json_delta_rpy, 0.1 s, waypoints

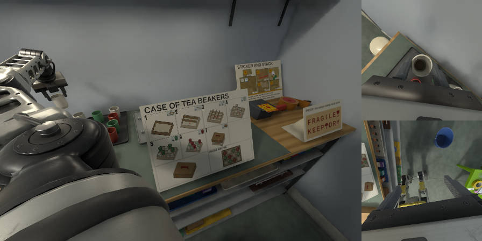R 359 -186 347, 0 0 -100, 0 -100 0, 110. L -20 891 194, -8 51 -86, 99 16 0, 51. Base. Head 52 36. Camera 96 69 473, 49 63 -59, 79 -61 0

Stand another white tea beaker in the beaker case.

{"right": {"position": {"x": -2.0, "y": 0.3, "z": 0.9}, "rotation": {"roll": 0.0, "pitch": -0.1, "yaw": 0.0}}, "left": {"position": {"x": -1.8, "y": 0.2, "z": -0.1}, "rotation": {"roll": -0.1, "pitch": -0.4, "yaw": -0.4}, "grip": 0.42}, "base": {"forward": 19.5, "left": 0.4, "turn_left": 0.2}, "head": {"pan": -0.3, "tilt": 0.0}}
